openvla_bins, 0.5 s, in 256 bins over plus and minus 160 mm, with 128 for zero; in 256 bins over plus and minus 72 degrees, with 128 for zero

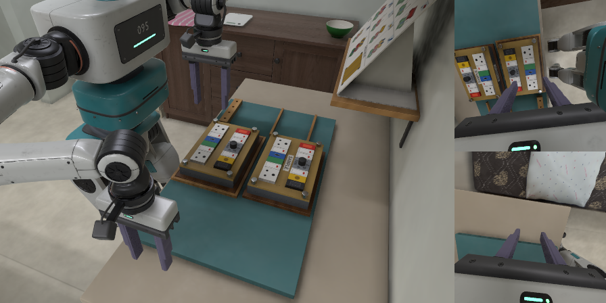R -148 205 625, 1 77 64, -93 -23 29, 56. L -44 -138 877, 1 77 63, -93 -23 29, 70. Base. Camera 658, 0 -77 -64

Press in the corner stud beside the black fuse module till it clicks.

128 128 128 128 128 128 111 127 122 129 128 128 128 139 128 128 128
